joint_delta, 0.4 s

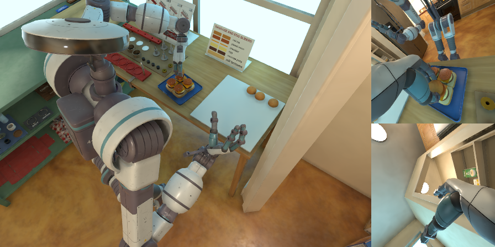R joints -19 18 -1 135 38 63 50, 325 -288 1249, 48 34 81, -7 -91 42, 119, tips 21 -14 152, 30 130 154, 6 130 154. L joints 93 58 -101 96 121 -78 -105, 547 295 948, -1 -1 -100, 69 73 -1, 39, tips 21 -27 154, 34 -86 154, 9 -87 154. Torso joints 549. Base. Camera -79 -601 1998, 32 45 -83, 77 -64 -5

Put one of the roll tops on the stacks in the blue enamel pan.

Rt500500500i500500500m500500500 L480495501490492515493499t500499500i500500500m500501500 B500500500
